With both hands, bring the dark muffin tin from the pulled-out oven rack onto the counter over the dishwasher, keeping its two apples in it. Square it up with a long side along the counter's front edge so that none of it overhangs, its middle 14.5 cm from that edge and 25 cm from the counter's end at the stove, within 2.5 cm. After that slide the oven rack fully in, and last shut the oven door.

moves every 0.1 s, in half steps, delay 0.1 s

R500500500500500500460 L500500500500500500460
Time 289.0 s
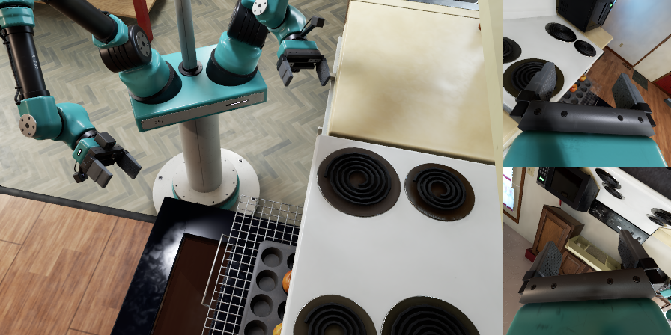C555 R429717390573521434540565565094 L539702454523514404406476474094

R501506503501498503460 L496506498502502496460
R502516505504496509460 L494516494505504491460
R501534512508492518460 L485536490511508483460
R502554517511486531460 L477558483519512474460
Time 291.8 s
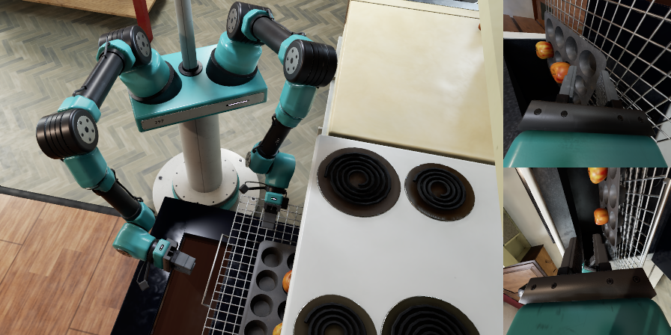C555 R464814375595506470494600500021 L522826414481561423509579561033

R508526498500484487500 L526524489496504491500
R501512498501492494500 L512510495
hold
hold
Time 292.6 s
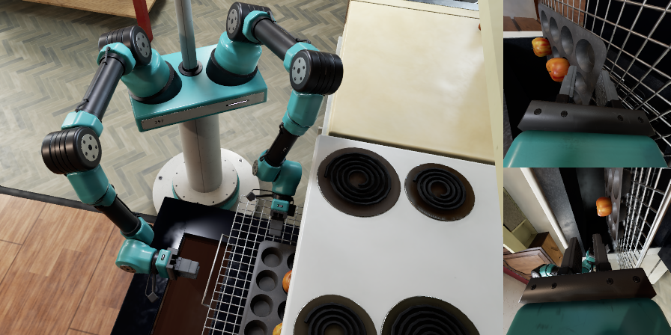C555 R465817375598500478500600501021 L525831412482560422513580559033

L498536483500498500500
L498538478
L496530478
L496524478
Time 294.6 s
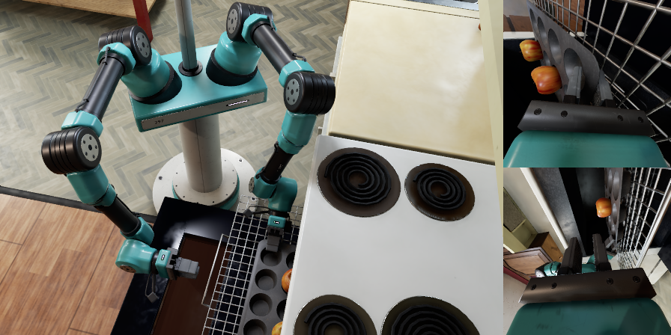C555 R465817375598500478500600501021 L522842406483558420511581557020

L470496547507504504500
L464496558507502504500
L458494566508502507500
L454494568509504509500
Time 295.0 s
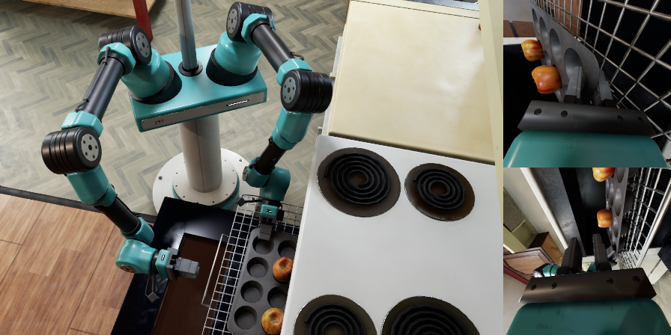C555 R465817375598500478500600501021 L515840417481558421510582557020

L453494570510504510500
L453496570510504510500
L454496568510504510500
L458496561510504510500
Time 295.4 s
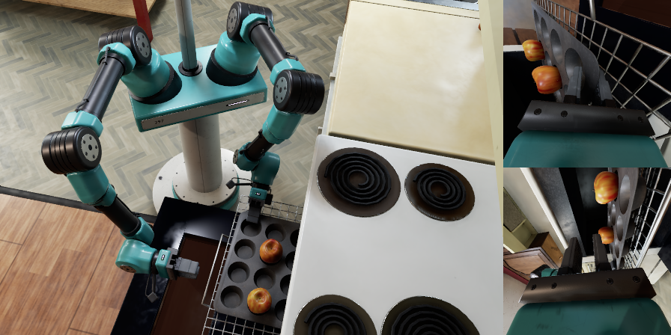C555 R465817375598500478500600501021 L505838432477557421508582557020

L465498552510502510500
L473500542510502510500
L480500528
L488500518
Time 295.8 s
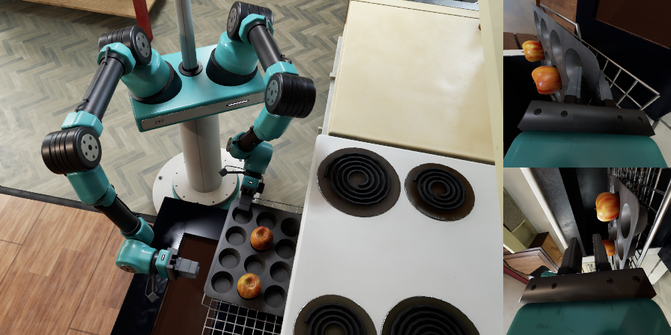C555 R465817375598500478500600501021 L499838441475557422505581558020

L493502508
L498502504512502507500
hold
L499502502512502507500
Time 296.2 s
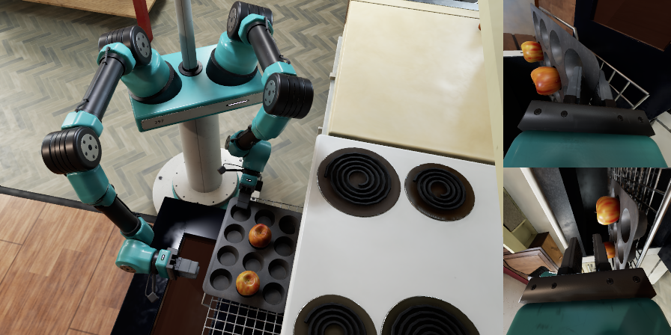C555 R465817375598500478500600501021 L498838442474558423505581559020

hold
L499500502511502506500
L499500502512500507500
hold
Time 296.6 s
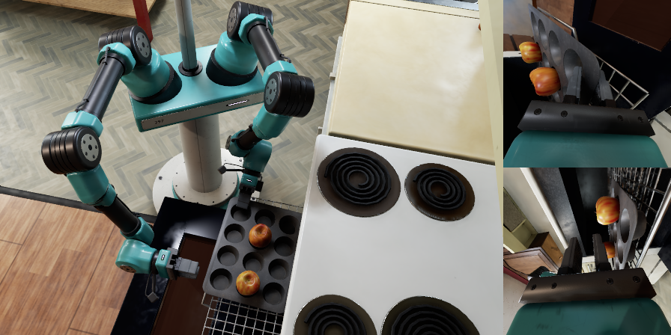C555 R465817375598500478500600501021 L498837442473559424505579560021

hold
hold
hold
L498504504511500506500
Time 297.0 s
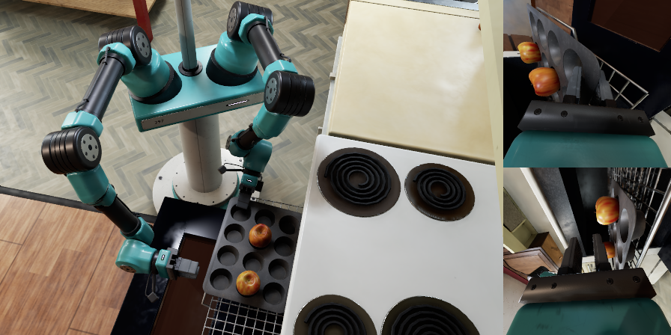C555 R465817375598500478500600501021 L498837442473559424504579561021

hold
hold
hold
R498506495
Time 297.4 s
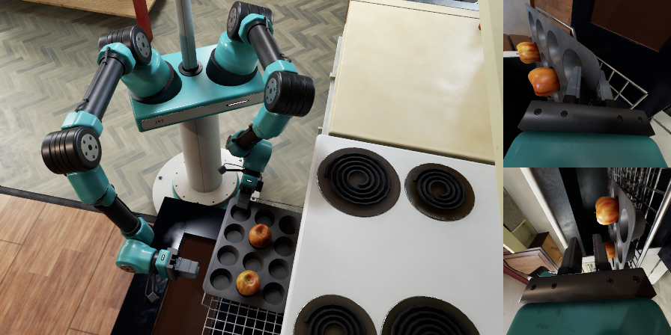C555 R465817375598500478500600501021 L498838442473560425504579561021

R493514487501502503500
R487528477502502505500
R481540467502502505500
R482548465503502506500
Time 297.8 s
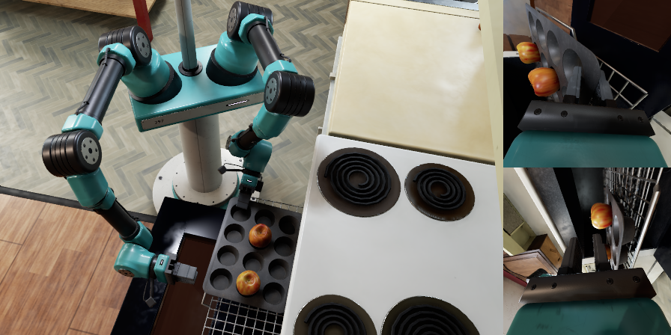C555 R462823370597503477497600501021 L498838442473560425504579561021

R488552468503502506500
R501552478502502505500
R514548487
R530532491
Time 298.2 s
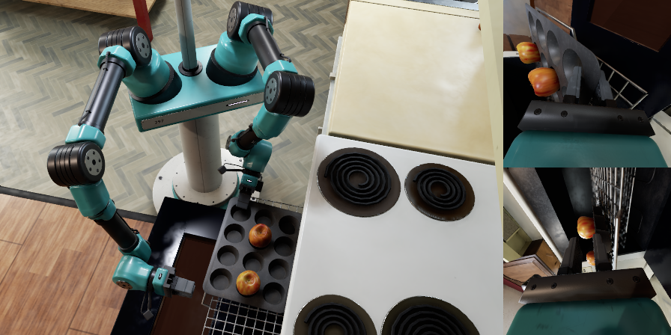C555 R462834365597507476494600503021 L498838442473560425504579561021

R542514489
R547506489
R544504490
R534504491
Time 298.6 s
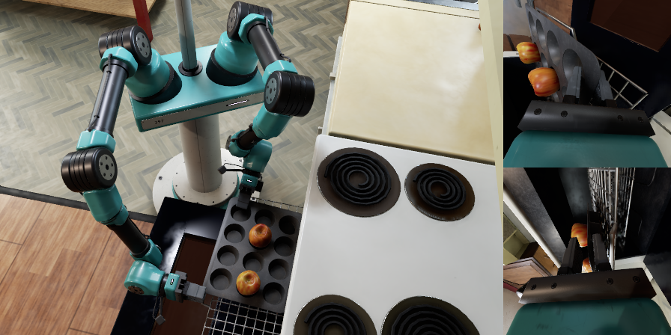C555 R471836363597507476493600503021 L498838442473560425504579561021

R524500493
R511500497
hold
hold
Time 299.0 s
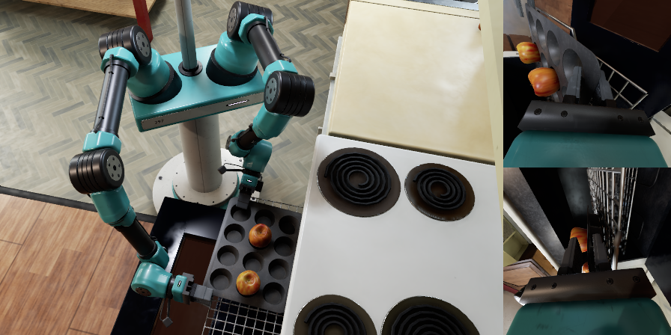C555 R475836362597507476494600503021 L498838442473560425504579561021

R500500500500500500479
hold
hold
hold
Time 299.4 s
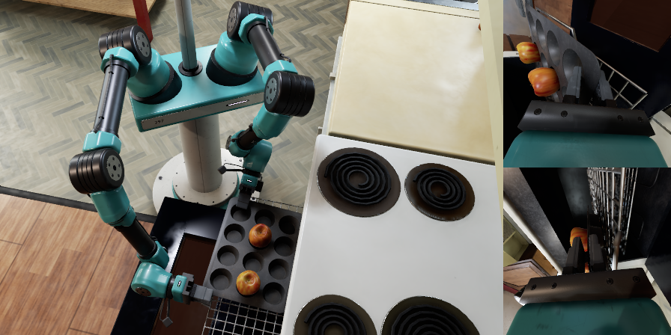C555 R475836362597507476493600503003 L498838442473560425504579561021

hold
hold
hold
hold
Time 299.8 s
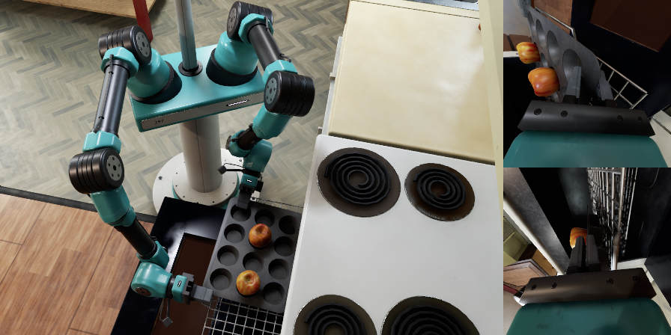C555 R475836362597507476493600503003 L498838442473560425504579561021

R500494500499500497500 L498498504507500504500
R500486500500500496500 L496492503507498499500
R497470501498498492500 L496482503506498494500
R496456500494498486500 L496474503503498486500
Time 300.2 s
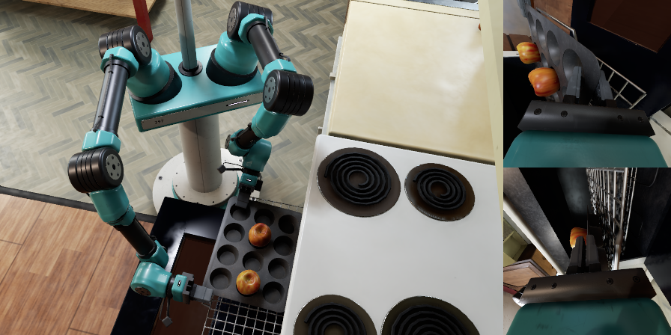C555 R474834362597508477493600502003 L497836442474560425504579561021

R491446500495498484500 L492464502502498480500
R486442497497498485500 L486458501502498479500
R478436495499498488500 L478448499504498484500
R472438494500498491500 L471444498
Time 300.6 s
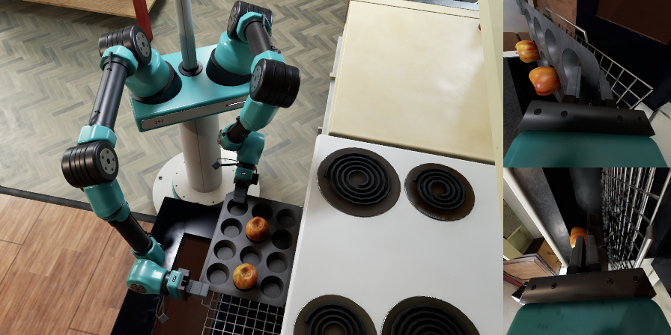C555 R472823362598501478499600499003 L494827442482560422511580559021

R472444494 L470446497506502494500
R478456495 L474458497
R484470496 L482470499
R492480498 L488482501503506495500
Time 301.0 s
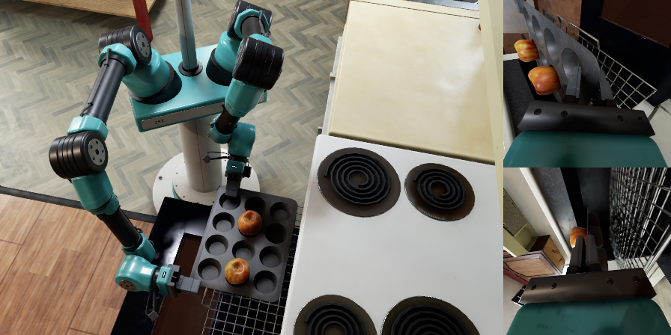C555 R466814361598500478500600499003 L489817441484561423512579560021

R496490498 L495492502
hold
hold
hold
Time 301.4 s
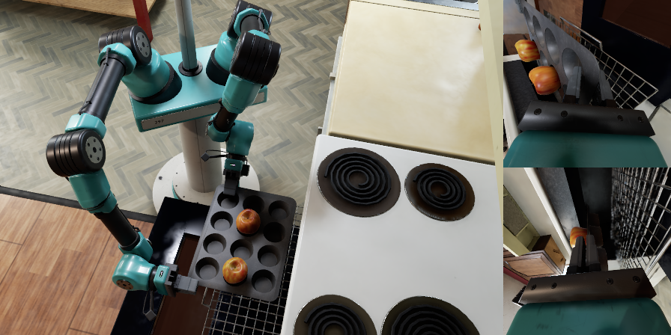C555 R466813361598500478500600499003 L488816441484561422512579560021

R503488499 L499492502
R503478499 L499482502
R502460501 L498464504
R502444501 L498446504
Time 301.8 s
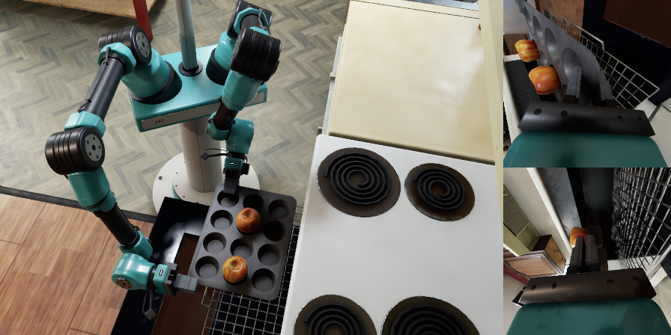C555 R466809361598500478500600499003 L488812441484561422512579560021

R502420501 L499424502
R502406501 L499410502
R504396502 L500400504
R504390502 L498394504
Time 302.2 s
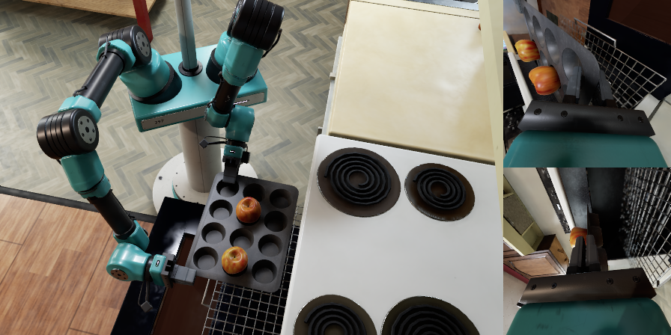C555 R466790361598500478500600499003 L488793442484561423513579560021

R502390501 L499394502
R504388502 L499394502
R506390501 L504396502
R512392502 L510396503
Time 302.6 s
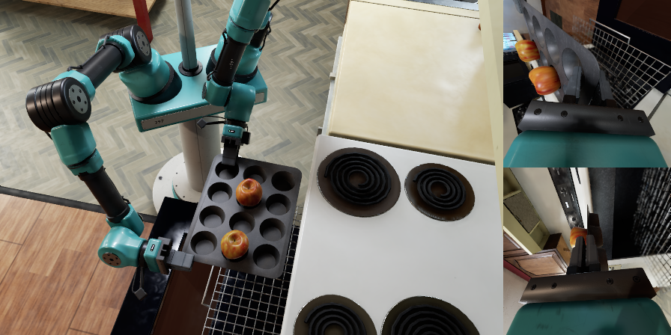C555 R466767362598500478500600499003 L489770442484561423513579560021

R530396503 L526400503
R548406503 L544408503
R573420503 L569426503
R589442503 L587448504
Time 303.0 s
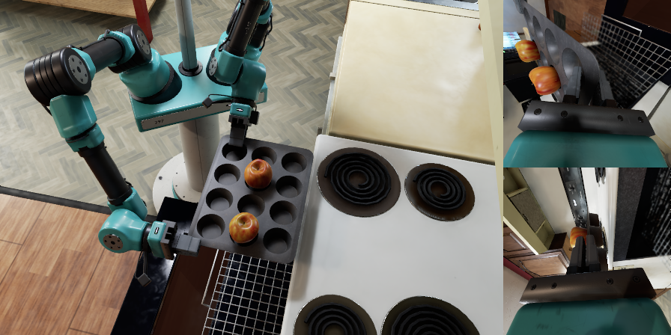C555 R476747363598500478500600499003 L498750443484561423513579560021

R602468505 L598472503
R608484506 L606488502
R609496504 L608500502
R610498507 L610504503
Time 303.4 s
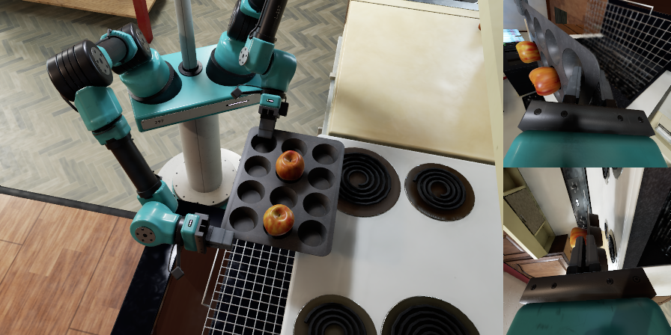C555 R498743363598499478501600499003 L520745444483561423513579560021

R604500506 L606506502
R601498507 L601504502
R595498506 L595506501
R589500507 L590504501
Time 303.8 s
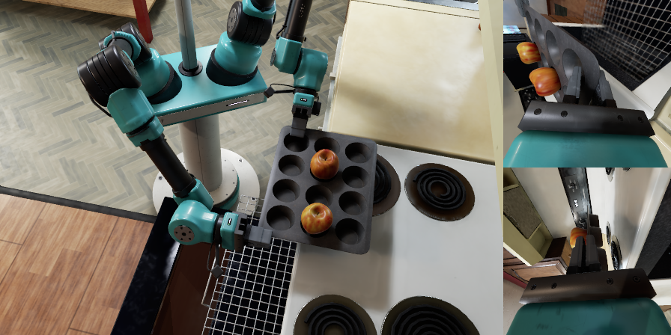C555 R519743364598499478501600499003 L541746445482561423513579559021

R587500508 L590504501505500496500
R585498512 L588502505
R585498516 L588502509503500495500
R582498521 L585502514
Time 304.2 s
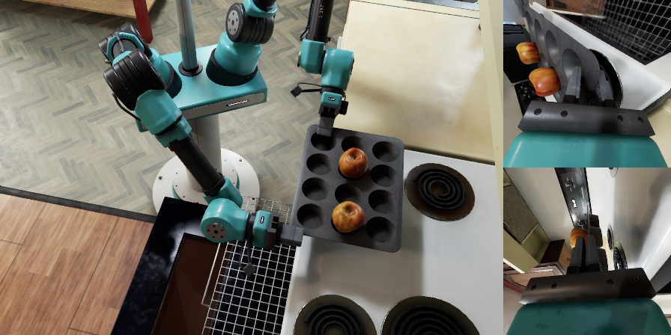C555 R537743366597499477501600499003 L559746447482561423513579559021

R584500529 L587504520
R584500538 L587502529
R588498552 L588502543
R586498564 L585502557
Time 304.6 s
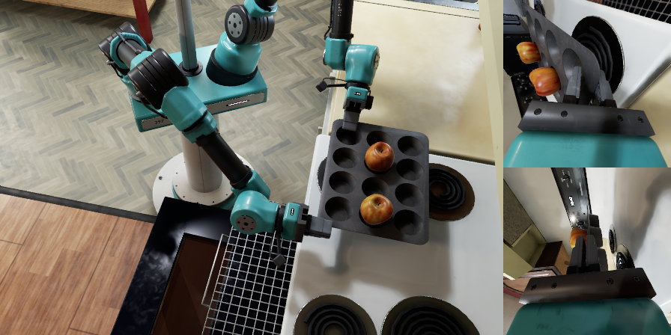C555 R555743374597499477501600499003 L578746455482561423513579559021

R575498577 L577504569
R566500588 L566504579
R552500596 L553504588
R542500602 L543506593
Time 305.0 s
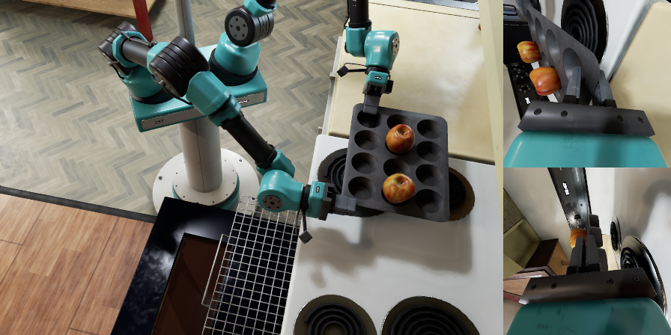C555 R570743391597499476501600500003 L592746472482561423513579559021

R532498608 L531504599
R523498610 L523504601
R514498612 L514506605
R511500610 L510506603
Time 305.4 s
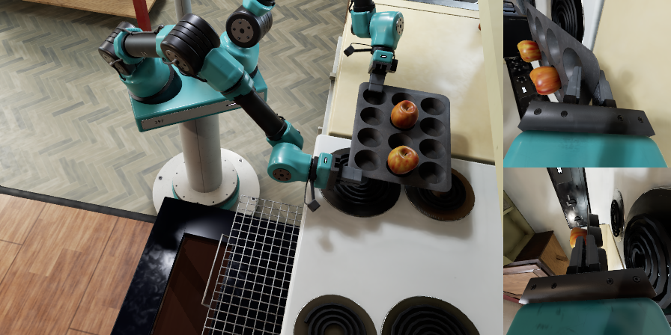C555 R575743413597499476501600500003 L597746495483561422514579559021

R507498613 L507506606
R507498613 L507506606
R506498610499496497500 L505506605
R507498613 L506504608
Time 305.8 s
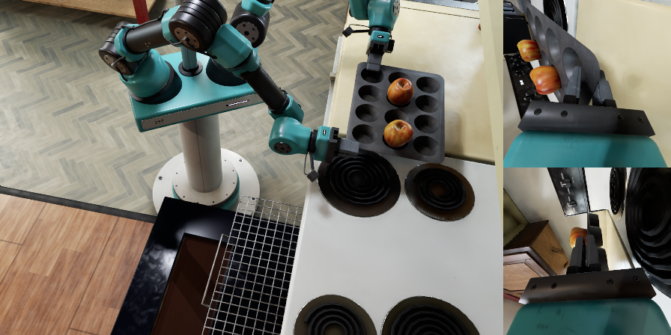C555 R576744437597499476501600500003 L598746518483561423514579559020

R506498610 L507504606
R507498609 L508506604
R506498610 L507506606
R506498610 L506504608
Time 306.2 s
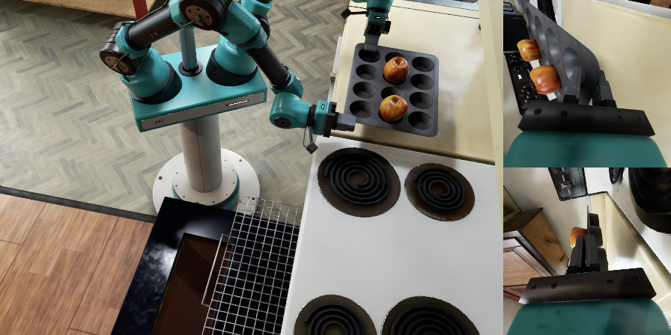C555 R577744460597499476501600500003 L600747541482561423514580559020

R507502606 L506506603
R506506594499496497500 L505512591
R505518575 L504526573
R503528549 L503536549
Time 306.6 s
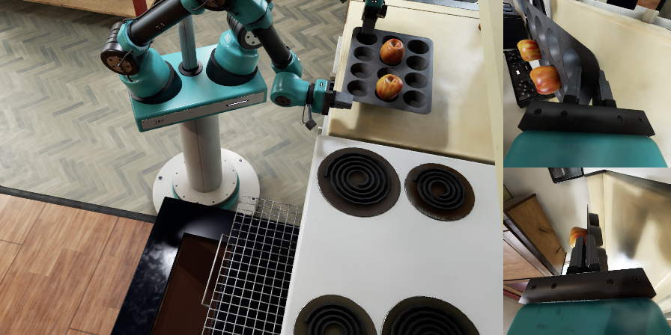C555 R578746480597499476501600500003 L601749561482561423514579559020

R502530526 L503534524
R501520512 L500524509
L499514502
R501500503 L500508500
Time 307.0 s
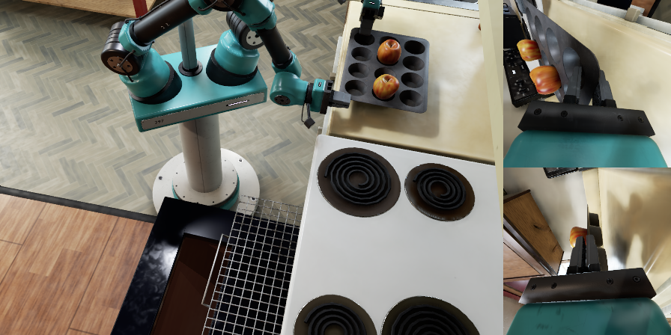C555 R579751483597499477501600500003 L601754564482561423514579559020

hold
hold
R502500501 L498506499505498496500
R504506500 L498512499
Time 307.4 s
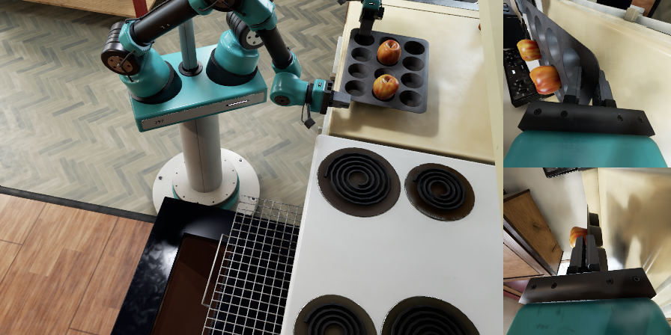C555 R579752483597499477501600500003 L601754564482561423514579559020

R504518500499494497500 L500522500505498496500
R507524499 L500532500505496496500
R507526499499494497500 L498532499
R504524500 L497528501
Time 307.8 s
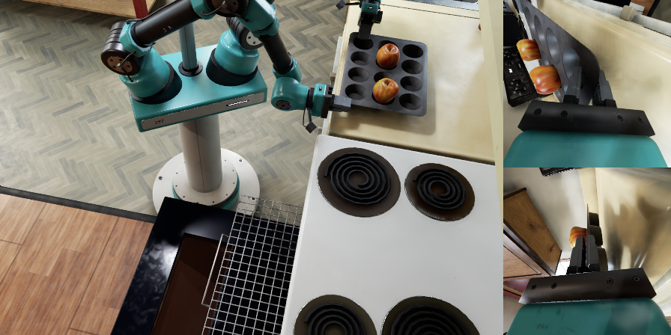C555 R580757483598500479500600500003 L601760564484561422512579560021

R504522502 L500526500
R502516501498498495500 L500522500
R500512500 L498518499
R500508500 L498514499504500497500
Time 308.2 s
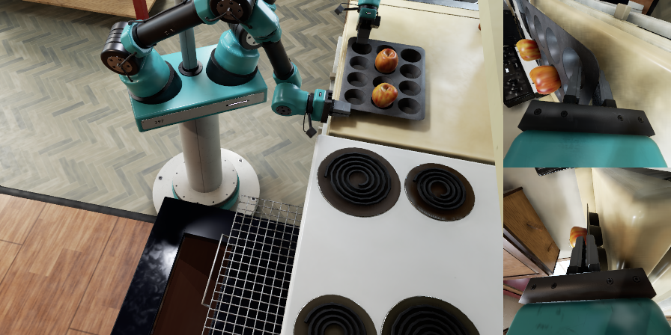C555 R580761483598499480501600500003 L601764564485561422513579560021

R502502501499498497500
hold
hold
R500502500499498497512 L500506500497500496510
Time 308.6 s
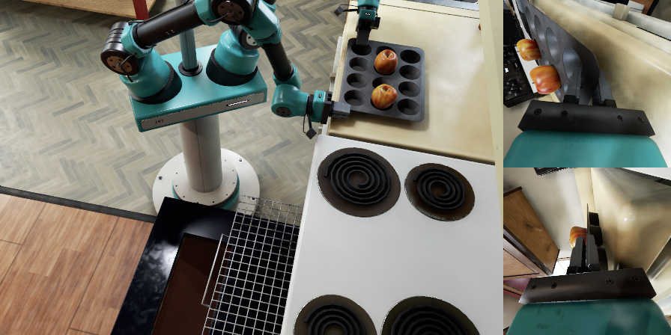C555 R580762483598499480501600500003 L601765564485561422512579560020

L500506500497500496509
L498504499
R500502500499500497500 L498504499
R497502501 L500502500
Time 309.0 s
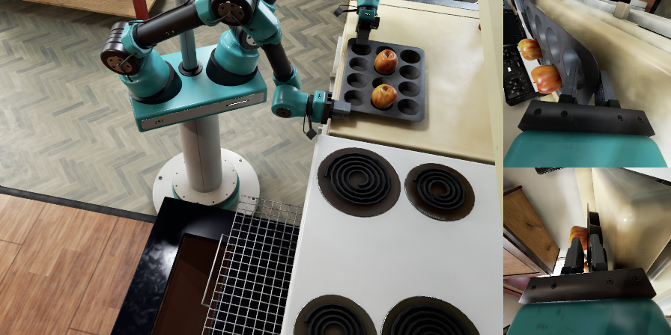C555 R580762483598498481502600499015 L601765564486560421514580558029

R487498502 L500496509
R473496504 L503484520
R451494510 L506466535
R436492513 L509454546
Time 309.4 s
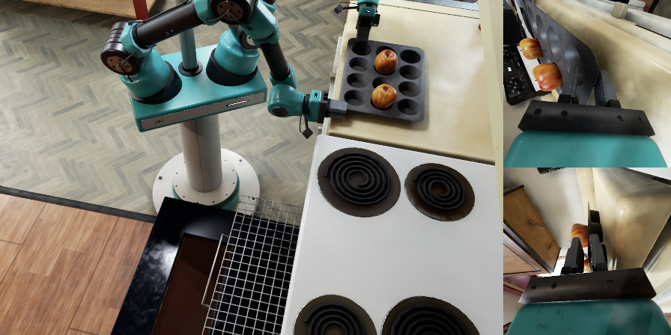C555 R574761484598498481502600499015 L601761568486560421514580559029

R444492511 L507460542
R462496507 L505474528
R483500502 L502488513
R495500502
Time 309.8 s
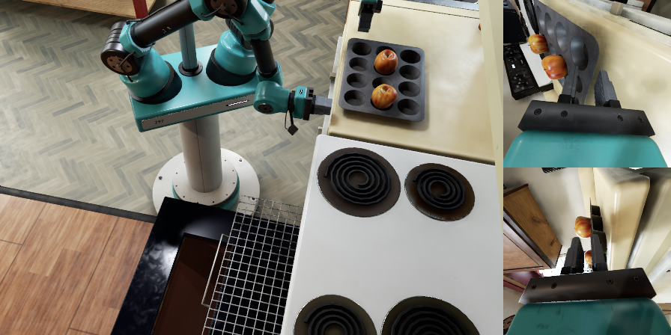C555 R566760486598498481502600499015 L602755575486560422514580559029

hold
hold
hold
hold
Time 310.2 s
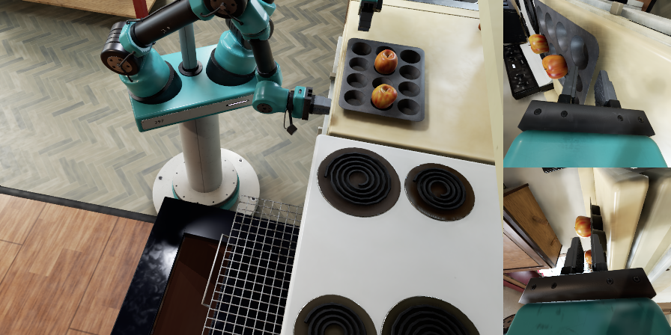C555 R566760486598497481502600499015 L602755575486560421514580559029

hold
L503498499
hold
hold
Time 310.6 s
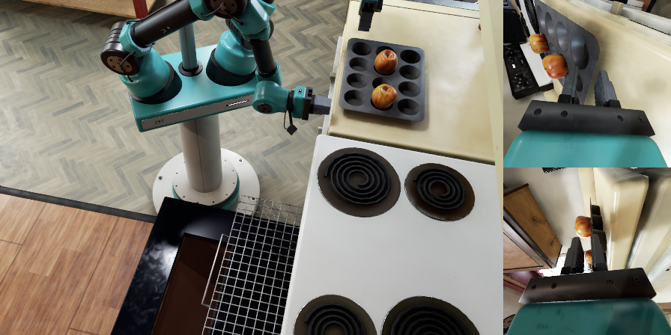C555 R566760486598497481502600499015 L603754575486560421514580559029

hold
R492500493 L502490496502496496506
R482502483 L506476489503492490500
R463504468 L510456481508488481500
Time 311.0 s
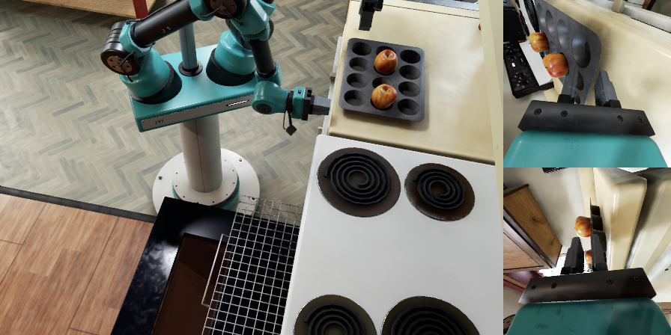C555 R564760485598497481502600499015 L603752574490561422515579560035

R445506454 L516436470511482472500
R425506437 L519414449510480465500
R413510426 L519404431507480461500
R406514422502500501500 L513414409500486466500
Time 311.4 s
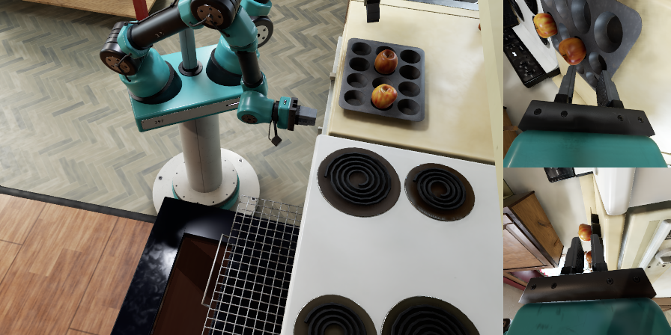C555 R549762472598498481502600499015 L607735563516566427524569568035

R403518423503500504485 L506432392492492473500
R409526428502502505500 L499458384486498483500
R412530432501502507500 L491478382483502493500
R418534437502502508500 L487492384481504501500
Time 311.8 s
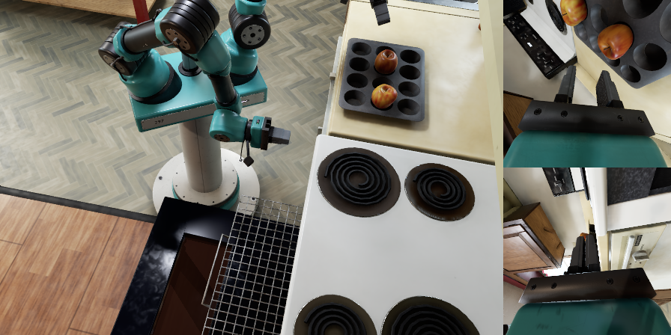C555 R529767456598502480498600500000 L608725540527557423531571563035

R413540435503504511500 L484496378482504504500
R413546437504504514500 L485500376485506508500
R412552439506504514500 L484500378486506509500
R415554443506504514500 L484500378485506510500
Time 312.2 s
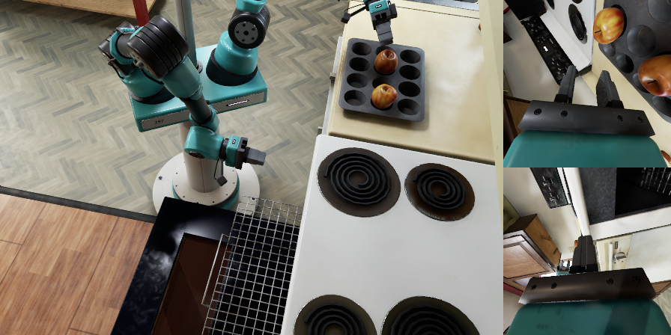C555 R510777442597511477489599504000 L605724514521549415530579553035

R411556438505506516500 L481500371487506511500
R407558436504506518500 L477502370490506515500
R404560434506506519500 L469504367491504518500
R402562433507506517500 L462506364492502519500
